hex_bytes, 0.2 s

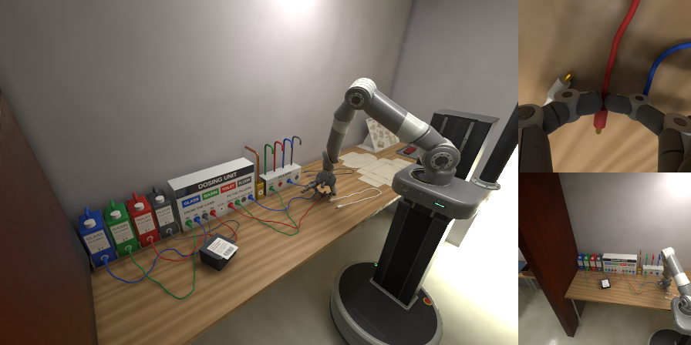R 378 816 1179, -1 99 11, -87 -6 49, 2, tips 0 -15 158, 30 118 162, 0 10 160, -30 115 165. Base. Camera 841, -1 48 88, 100 1 0

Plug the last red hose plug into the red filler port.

8757E57DC7F48017CDFFF8008008008007CA8238008008008007BA82E800800800
